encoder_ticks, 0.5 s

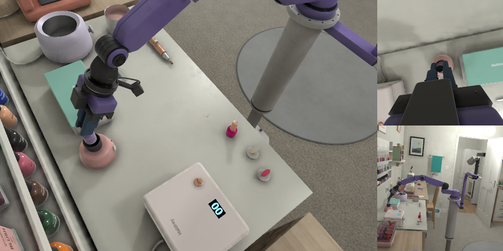R joints 17 -20 71 44 -3 35 6, 773 -15 152, 49 -1 -87, -2 -100 0, 18. Camera 778 362 695, -34 -39 -86, -82 57 7
2244,1819,2856,2549,2011,2452,2116,18

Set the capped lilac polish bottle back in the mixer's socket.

2236,1829,2901,2533,2011,2422,2116,0
